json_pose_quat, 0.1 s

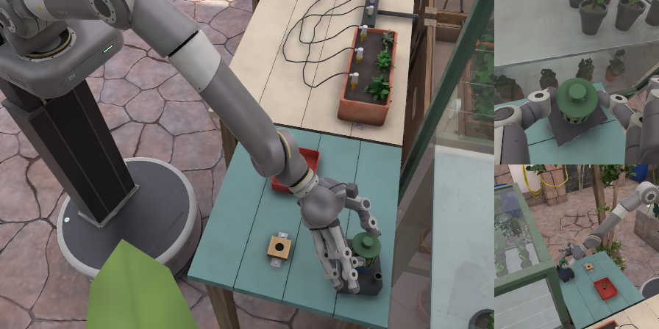R 944 1 142, 80 0 -60, 0 -100 1, 51, tips 0 -38 175, 30 107 171, 0 36 178, -30 94 177. Camera 978 -438 947, -36 48 -80, 84 54 -5
{"arm": {"position": [0.944, 0.001, 0.142], "rotation": [0.003, 0.893, 0.003, 0.449], "gripper": 0.051, "thumb": [0.000, -0.038, 0.175], "index": [0.030, 0.107, 0.171], "middle": [0.000, 0.036, 0.178], "ring": [-0.030, 0.094, 0.177]}}

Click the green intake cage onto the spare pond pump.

{"arm": {"position": [0.944, 0.001, 0.140], "gripper": 0.036, "thumb": [0.000, -0.004, 0.164], "index": [0.030, 0.108, 0.171], "middle": [0.000, -0.014, 0.156]}}
